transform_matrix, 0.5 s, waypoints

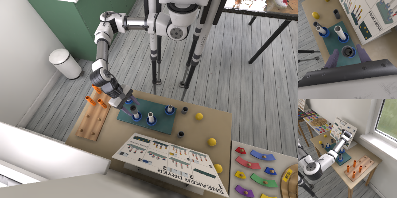R 626 -163 183, 20 53 -82, 94 -35 0, 56. Base. Camera 853 -4 815, -41 -13 -90, -19 98 -6
matrix: 0.285 0.938 0.198 0.626 0.773 -0.347 0.531 -0.163 0.566 0.002 -0.824 0.183; gripper: 0.056
base: 0.000 0.000 0.000

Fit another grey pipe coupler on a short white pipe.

matrix: 0.308 0.940 0.145 0.640 0.847 -0.340 0.408 -0.095 0.433 -0.002 -0.901 0.226
